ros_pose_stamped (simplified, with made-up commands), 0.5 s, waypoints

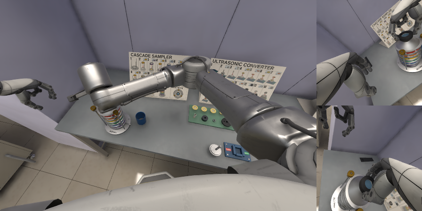R 518 190 1044, 0 0 -100, 92 40 0, 47, tips 13 19 134, 27 82 135, 6 83 135, -11 47 60. L 523 429 1071, 0 0 -100, -91 42 0, 46, tips 13 -20 134, 25 -82 135, 7 -82 136, -11 -43 71. Base. Camera 129 -7 1484, 58 -10 -81, -16 -99 0
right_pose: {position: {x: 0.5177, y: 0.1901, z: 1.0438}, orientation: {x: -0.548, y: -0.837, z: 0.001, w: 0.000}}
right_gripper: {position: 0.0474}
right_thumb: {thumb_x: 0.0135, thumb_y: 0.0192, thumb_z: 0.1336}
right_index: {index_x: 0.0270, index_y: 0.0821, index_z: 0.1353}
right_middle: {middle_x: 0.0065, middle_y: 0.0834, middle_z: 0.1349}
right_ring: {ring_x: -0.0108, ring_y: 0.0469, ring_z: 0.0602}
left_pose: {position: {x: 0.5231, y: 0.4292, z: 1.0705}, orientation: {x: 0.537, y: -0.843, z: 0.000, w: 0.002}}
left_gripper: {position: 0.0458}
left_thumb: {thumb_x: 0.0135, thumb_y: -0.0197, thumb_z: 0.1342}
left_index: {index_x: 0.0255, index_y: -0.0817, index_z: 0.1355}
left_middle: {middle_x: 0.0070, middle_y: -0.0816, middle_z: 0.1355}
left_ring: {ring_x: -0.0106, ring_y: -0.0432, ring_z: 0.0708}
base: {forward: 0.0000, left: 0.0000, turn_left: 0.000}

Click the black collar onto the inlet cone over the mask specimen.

right_pose: {position: {x: 0.5172, y: 0.1892, z: 1.0442}, orientation: {x: -0.554, y: -0.833, z: -0.001, w: 0.003}}
right_gripper: {position: 0.0473}
right_thumb: {thumb_x: 0.0135, thumb_y: 0.0181, thumb_z: 0.1337}
right_index: {index_x: 0.0256, index_y: 0.0833, index_z: 0.1354}
right_middle: {middle_x: 0.0077, middle_y: 0.0843, middle_z: 0.1353}
right_ring: {ring_x: -0.0108, ring_y: 0.0460, ring_z: 0.0605}
left_pose: {position: {x: 0.5217, y: 0.4285, z: 1.0715}, orientation: {x: 0.537, y: -0.843, z: -0.001, w: 0.001}}
left_gripper: {position: 0.0463}
left_thumb: {thumb_x: 0.0130, thumb_y: -0.0192, thumb_z: 0.1345}
left_middle: {middle_x: 0.0072, middle_y: -0.0823, middle_z: 0.1351}
left_ring: {ring_x: -0.0106, ring_y: -0.0440, ring_z: 0.0706}
base: {forward: 0.0002, left: 0.0000, turn_left: 0.000}
